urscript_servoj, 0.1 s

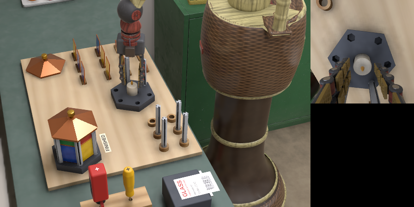R joints -26 19 39 96 0 25 -55, 491 224 1004, 1 0 -100, 99 -15 1, 46. Torso joints 414. Base. Camera 564 1667 2111, -8 -76 -65, -99 11 0
servoj([-0.4534, 0.3369, 0.6844, 1.6689, -0.0083, 0.4386, -0.9545])
rq_move(166)
set_torso([0.414])
set_base([0.000, 0.000, 0.0000])

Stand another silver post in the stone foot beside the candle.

servoj([-0.4542, 0.2636, 0.6468, 1.7007, -0.0073, 0.5205, -0.9548])
set_base([0.000, 0.000, 0.0001])
